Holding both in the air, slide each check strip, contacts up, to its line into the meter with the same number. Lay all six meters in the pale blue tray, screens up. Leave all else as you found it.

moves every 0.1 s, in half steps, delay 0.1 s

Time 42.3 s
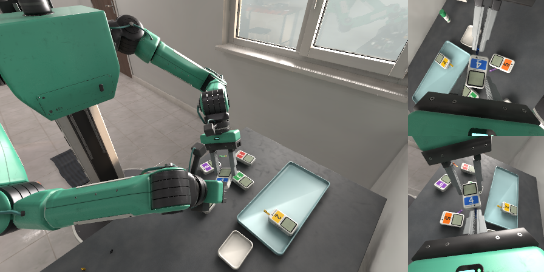C539 R507619335548572550588466466005e389599312 L512621350514585450413534534044e506603466

hold
R499496506
R499496506
R499496506502498499515
hold
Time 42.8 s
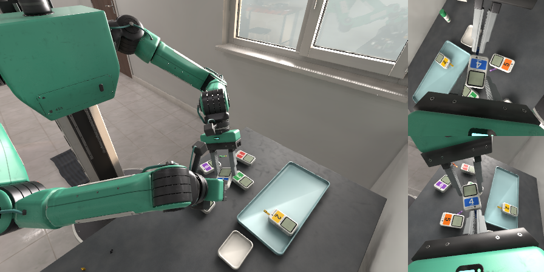C539 R507619336548572550588466466005e389599312 L512621350514585450412534534044e506603466

hold
hold
hold
hold
R492498489e500504503 L502498513
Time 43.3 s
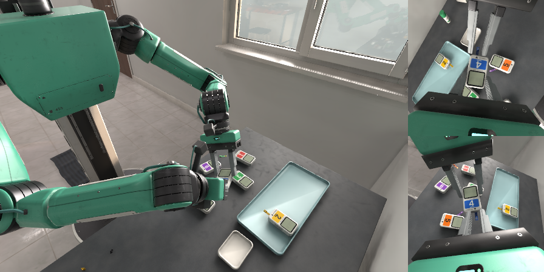C539 R507619337547572551588466466020e390599313 L512621350514585449413534534044e506603466

R484498475 L508500524500496500500
R469498461496502501500 L518502519500480507500
R450498452491502504500 L528504505502462516500
R426498459482502506500 L531508475502446520500
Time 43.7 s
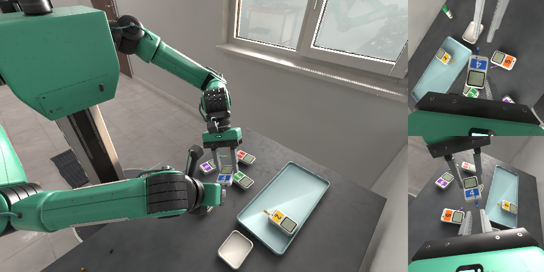C539 R504618331548573549588465466020e387600311 L514621353515586450410532528044e506603469

R409498470476504508500 L531510451502434520500
R398500475473506510500e426508462 L527510438500430520500
R402498480474504509500 L526510437496428518500
R413498486479502508500 L529512437493426517500
